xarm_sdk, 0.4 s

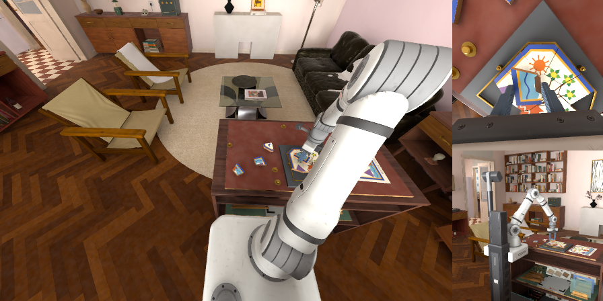R 480 -217 906, 0 1 -100, 78 -63 0, 47. Base. Head 3 52. Camera -1 154 1530, 62 3 -78, 5 -100 0
arm.set_servo_cartesian([479.6, -217.1, 906.5, -179.9, -0.4, 50.8])
arm.set_gripper_position(361)
base.move(0.0, 0.0, 0.0)
head.move(3.0, 51.6)

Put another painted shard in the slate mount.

arm.set_servo_cartesian([423.7, -303.2, 901.3, -180.0, -0.2, 75.5])
arm.set_gripper_position(335)
base.move(-0.1, 0.0, 0.0)
